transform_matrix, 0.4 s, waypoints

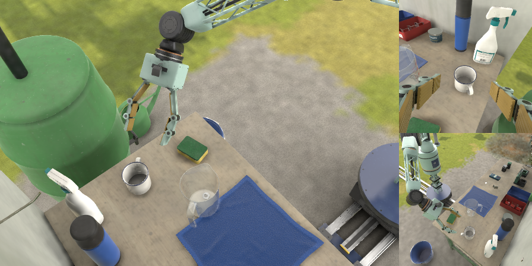R 1059 -584 177, 67 31 -67, 42 -91 0, 121. Camera 1305 96 1180, -31 -47 -83, -79 62 -6
matrix: 0.607 0.420 0.674 1.059 0.281 -0.907 0.313 -0.584 0.743 -0.001 -0.669 0.177; gripper: 0.121

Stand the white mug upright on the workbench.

done
